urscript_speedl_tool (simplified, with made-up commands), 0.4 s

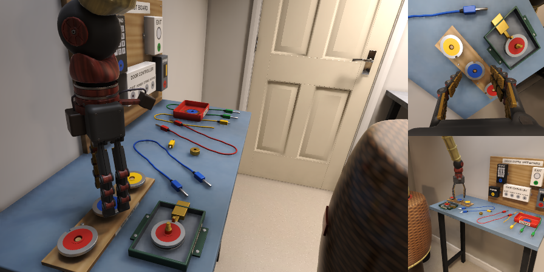R -158 311 393, 0 100 0, 59 0 -81, 76. Camera 372, 3 43 90, 100 -7 0

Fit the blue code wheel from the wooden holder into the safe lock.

speedl(in_tool([0.004, -0.002, 0.002, 0.00, 0.00, 0.00]), a=5)
rq_move(108)
